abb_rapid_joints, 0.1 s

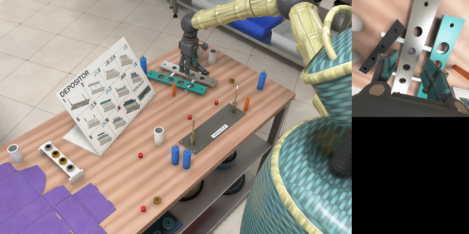R joints 113 41 30 70 -53 -58 -3, 873 -509 64, -1 0 -100, -21 98 1, 66. Torso joints 660. Base. Camera 20 527 1106, 46 -52 -72, -73 -68 2
MoveAbsJ [112.7,40.6,29.8,70.1,-53.0,-57.9,-3.4], vmax, fine, tool0;
g_MoveTo 66.5;
Set_torso [660.2];
Set_base [0.0,0.0,0.0];

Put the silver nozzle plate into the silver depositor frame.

MoveAbsJ [112.4,40.5,29.8,69.7,-53.1,-57.4,-3.6], vmax, fine, tool0;
